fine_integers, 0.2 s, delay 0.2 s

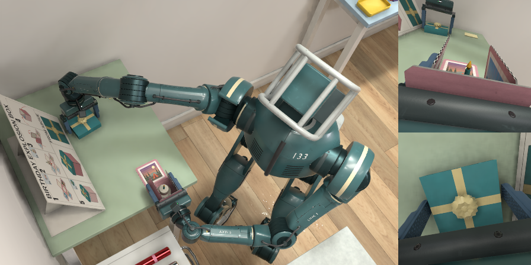R 270 -683 816, 6 16 -99, 95 -31 1, 110. L 321 -300 849, -44 -90 0, -90 44 0, 78. Base. Camera 852 41 2285, -47 -20 -86, -53 84 9
27030,-68322,81601,-24617,-17861,-2229,10984,32086,-29998,84900,8679,-13962,8670,7766,0,0,0

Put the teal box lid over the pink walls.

27037,-68333,81603,-24666,-17801,-2233,9384,32092,-29991,84885,8676,-13959,8650,7237,4,-6,2
